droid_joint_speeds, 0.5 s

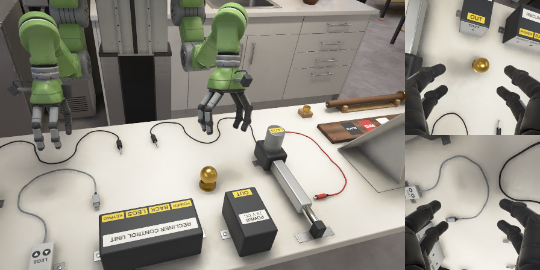R joints 1 -28 47 117 108 161 -70, 409 -207 125, 32 -2 -95, -95 5 -32, 85, tips 18 -54 147, 18 48 147, -18 48 147, -18 -48 147. L joints 8 -31 68 98 129 144 -134, 466 223 172, 41 -5 -91, 25 -95 16, 85, tips 18 54 147, 18 -47 147, -18 -47 147, -18 48 147. Torso joints 741. Base. Camera 1061 25 630, -76 18 -62, 18 98 7

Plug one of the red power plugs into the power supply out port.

[-0.10, 0.27, -0.23, -0.02, -0.11, 0.14, 1.31, 0.61, 0.000, 0.026, 0.000, 0.000, -0.035, 0.000, 0.000, -0.035, 0.000, 0.000, 0.035, 0.000, 0.54, 0.29, 0.25, -0.67, -0.12, 0.20, 0.06, 0.62, 0.000, -0.029, -0.020, 0.000, 0.038, -0.028, 0.000, 0.038, -0.028, 0.000, -0.038, -0.028, 0.007, 0.000, 0.000, 0.000]
